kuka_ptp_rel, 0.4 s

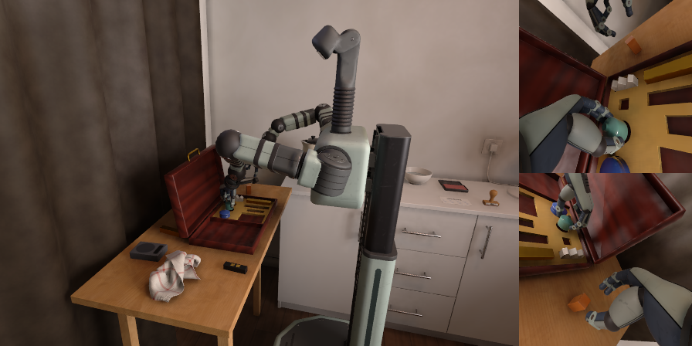R joints 144 77 26 116 38 0 -83, 458 -335 90, 0 0 -100, 88 47 0, 40, tips 13 13 104, 20 65 106, 5 66 105, -8 34 55. L joints 103 0 61 92 35 16 -44, 483 -115 43, 1 0 -100, -71 70 -1, 29, tips 13 -16 105, 20 -58 106, 5 -58 105, -9 -36 47. Torso joints 719. Base. Camera 52 1067 637, 23 -91 -34, -97 -25 1

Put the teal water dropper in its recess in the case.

R: PTP_REL {A1 0.04, A2 0.00, A3 0.01, A4 0.02, A5 0.05, A6 0.00, A7 0.02}
L: PTP_REL {A1 -1.72, A2 -0.37, A3 0.33, A4 -0.99, A5 0.49, A6 0.91, A7 -1.31}
L: GRIP(14.2)
